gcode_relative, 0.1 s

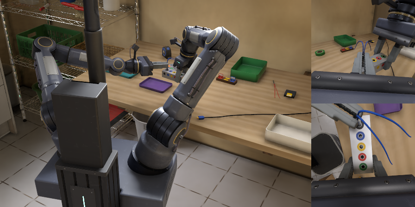R 509 -170 940, 11 23 -97, 91 -42 1, 40. L 535 -94 983, 50 -86 -10, -86 -50 -1, 5. Base. Camera -1024 -431 1706, 84 21 -50, 23 -97 -1

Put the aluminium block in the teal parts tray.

T1 G91 G1 X0.0 Y0.0 Z0.0 A0.0 B0.0 C0.0 S0.5
T2 G91 G1 X-0.2 Y0.0 Z-1.5 A0.0 B0.0 C0.0 S0.0
